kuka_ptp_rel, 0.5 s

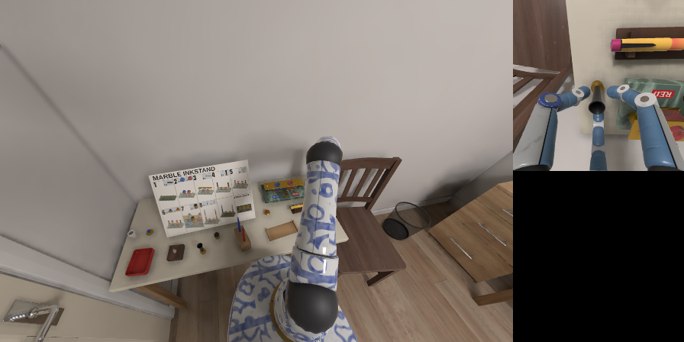R joints 24 56 -17 74 18 53 -105, 531 -324 869, 0 0 -100, 50 86 0, 30, tips 0 -23 147, 20 11 147, -20 11 147. Torso joints 571. Base. Camera 20 132 1598, 69 -16 -70, -23 -97 0

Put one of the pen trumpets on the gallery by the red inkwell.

PTP_REL {A1 0.03, A2 0.18, A3 0.06, A4 -0.10, A5 0.00, A6 -0.08, A7 0.02}
GRIP(18.9)
SET_thumb({thumb_x 0.0, thumb_y 6.0, thumb_z 0.0})
SET_index({index_x -3.8, index_y -2.0, index_z -0.1})
SET_middle({middle_x 4.9, middle_y -2.9, middle_z 0.0})
